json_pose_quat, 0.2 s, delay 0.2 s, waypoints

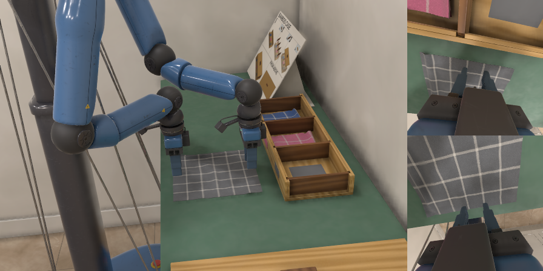R 211 -80 45, 0 0 -100, 0 -100 0, 36. L 432 -80 45, 0 0 -100, 0 -100 0, 36. Base. Camera 258 -1341 825, 3 88 -47, 100 -7 -7
{"right": {"position": [0.211, -0.080, 0.045], "rotation": [0.002, -1.000, 0.001, -0.001], "gripper": 0.036}, "left": {"position": [0.432, -0.080, 0.045], "rotation": [0.002, -1.000, -0.001, 0.000], "gripper": 0.036}, "base": [0.000, 0.000, 0.000]}

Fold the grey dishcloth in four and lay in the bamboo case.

{"right": {"position": [0.213, -0.078, 0.045], "rotation": [0.001, -1.000, 0.001, -0.003]}, "left": {"position": [0.434, -0.079, 0.044], "rotation": [0.001, -1.000, -0.001, -0.001]}, "base": [-0.001, -0.001, 0.000]}
